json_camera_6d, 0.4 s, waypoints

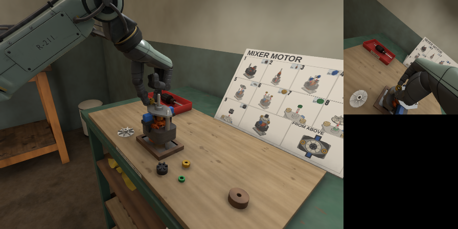R -60 -47 540, -3 90 44, 75 -27 60, 4, tips 18 40 148, 22 73 150, 8 53 80, -13 49 71. Camera 350, 2 -90 -43
{"arm": {"position": [-0.060, -0.047, 0.540], "rotation": [-0.662, -0.343, 0.667, 0.749, -0.272, 0.604], "gripper": 0.004, "thumb": [0.018, 0.040, 0.148], "index": [0.022, 0.073, 0.150], "middle": [0.008, 0.053, 0.080], "ring": [-0.013, 0.049, 0.071]}}

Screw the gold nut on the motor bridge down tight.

{"arm": {"position": [-0.060, -0.047, 0.539], "rotation": [-0.130, -0.430, 0.893, 0.991, -0.041, 0.125], "gripper": 0.000, "thumb": [0.022, 0.055, 0.144], "index": [0.024, 0.060, 0.146], "middle": [0.008, 0.054, 0.076], "ring": [-0.013, 0.050, 0.068]}}
